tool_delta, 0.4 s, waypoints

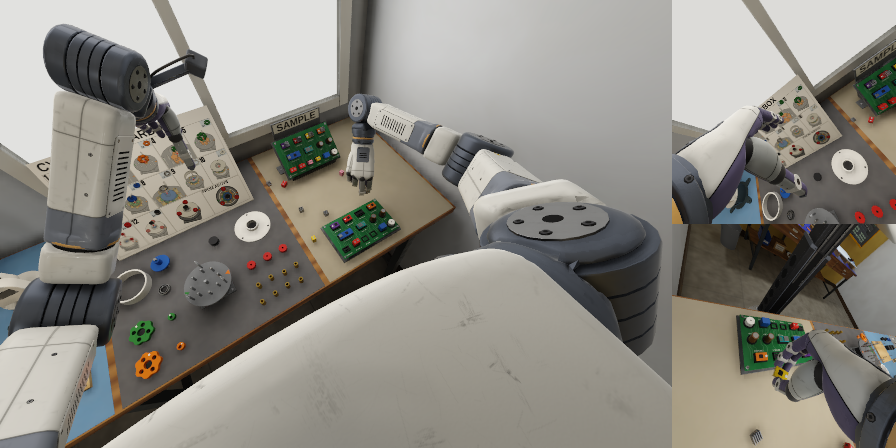R 86 608 500, 0 100 1, -8 1 -100, 13, tips 15 31 124, 24 59 126, 7 60 126, -10 42 57, -22 41 52. L -312 352 397, 0 100 0, 53 0 -85, 96, tips 15 12 123, 21 -106 124, 4 -106 125, -13 -107 122, -28 -104 102. Base. Camera 688, 0 86 52, 100 0 0

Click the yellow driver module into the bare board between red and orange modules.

R495552520499500436487t501508498i499496499m500497499r500500500l501500500 L500500500 B500500500
